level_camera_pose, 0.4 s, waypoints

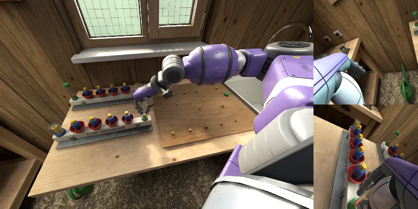R -55 361 334, 0 100 0, -98 0 21, 8, tips 15 35 125, 26 56 125, 5 61 125, -10 43 56. L -476 132 -107, 0 100 0, 69 0 -72, 96, tips 15 12 123, 21 -106 124, 4 -106 125, -13 -107 122. Base. Head -44 44. Camera 472, 0 70 72, 100 0 0
R486590334500600500402500521008t500500500i500500500m500500500r500500500 L381533223500600500569500428096t500500500i500500500m500500500r500500500 B500500500 E500500

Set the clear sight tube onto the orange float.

R486585333500600500402500521000t503521492i494489495m501489494
